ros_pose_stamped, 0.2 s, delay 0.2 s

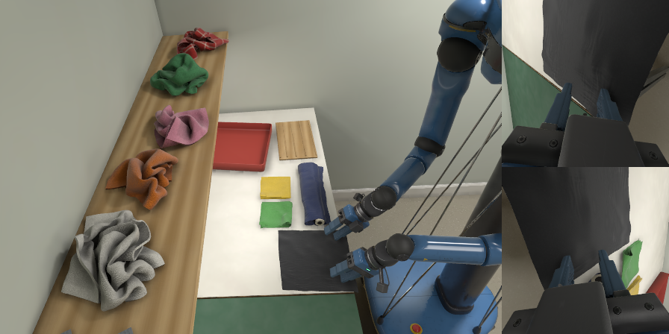R 447 21 791, 70 5 -71, 72 0 70, 39. L 451 185 791, 70 -5 -71, -71 0 -70, 40. Base. Camera 643 807 1855, 6 -73 -68, -100 -1 -8
right_pose: {position: {x: 0.4471, y: 0.0209, z: 0.7911}, orientation: {x: 0.647, y: 0.662, z: 0.284, w: 0.249}}
right_gripper: {position: 0.0392}
left_pose: {position: {x: 0.4513, y: 0.1853, z: 0.7914}, orientation: {x: -0.645, y: 0.662, z: -0.286, w: 0.251}}
left_gripper: {position: 0.0399}
base: {forward: 0.0000, left: 0.0000, turn_left: 0.000}

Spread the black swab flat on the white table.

right_pose: {position: {x: 0.4392, y: 0.0172, z: 0.7877}, orientation: {x: 0.649, y: 0.662, z: 0.282, w: 0.247}}
right_gripper: {position: 0.0403}
left_pose: {position: {x: 0.4402, y: 0.1826, z: 0.7883}, orientation: {x: -0.647, y: 0.663, z: -0.284, w: 0.247}}
left_gripper: {position: 0.0411}
base: {forward: -0.0001, left: 0.0000, turn_left: 0.000}
